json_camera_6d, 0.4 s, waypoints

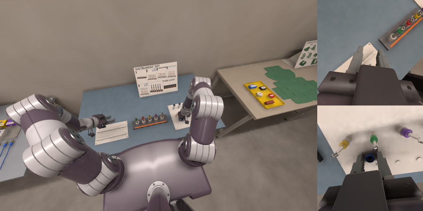R 211 126 958, 0 54 84, 97 -19 12, 33. L -350 99 782, 41 -5 91, 80 50 -33, 34. Base. Camera 890, 0 -54 -84
{"right": {"position": [0.211, 0.126, 0.958], "rotation": [-0.229, -0.818, 0.528, 0.973, -0.193, 0.123], "gripper": 0.033}, "left": {"position": [-0.350, 0.099, 0.782], "rotation": [0.436, -0.867, -0.242, 0.803, 0.496, -0.330], "gripper": 0.034}, "base": [0.000, 0.000, 0.000]}

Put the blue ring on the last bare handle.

{"right": {"position": [0.211, 0.126, 0.958], "rotation": [-0.229, -0.817, 0.530, 0.973, -0.193, 0.123], "gripper": 0.000}, "left": {"position": [-0.350, 0.099, 0.782], "rotation": [0.436, -0.867, -0.242, 0.803, 0.496, -0.331], "gripper": 0.034}, "base": [0.000, 0.000, 0.000]}
